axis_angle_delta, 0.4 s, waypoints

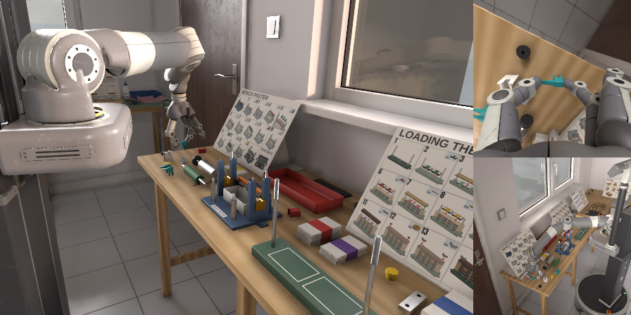R 319 687 61, 3 3 -100, 77 63 4, 38, tips 0 -32 176, 30 106 171, 0 30 177, -30 101 174. Base. Camera 236 -723 463, 21 92 -32, 98 -22 2

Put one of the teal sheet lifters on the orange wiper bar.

position: -1.8 -6.0 9.2; rotation: -0.51 0.57 -0.64 0.7; gripper: 2.4; thumb: 0.0 0.4 -0.1; index: 0.0 0.6 -0.4; middle: 0.0 -0.7 -0.2; ring: 0.0 0.0 0.0
base: 0.0 0.0 0.0
